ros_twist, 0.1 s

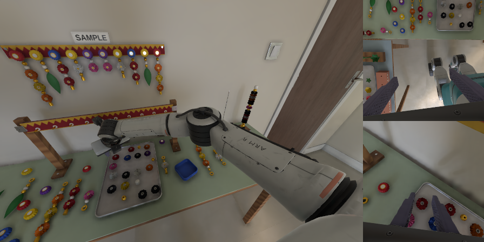R 673 86 58, 55 20 -81, 34 -94 0, 42. L 260 267 378, 0 0 -100, 0 -100 0, 128. Head -26 33. Camera 150 -38 511, 75 -36 -55, -43 -90 0

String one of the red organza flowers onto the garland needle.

right_twist: {linear: {x: 0.000, y: 0.000, z: 0.000}, angular: {x: 0.00, y: 0.00, z: 0.00}}
right_gripper: {position: 0.042}
left_twist: {linear: {x: 0.000, y: 0.000, z: 0.000}, angular: {x: 0.00, y: 0.00, z: 0.00}}
left_gripper: {position: 0.128}
head: {pan: 0.00, tilt: 0.00}
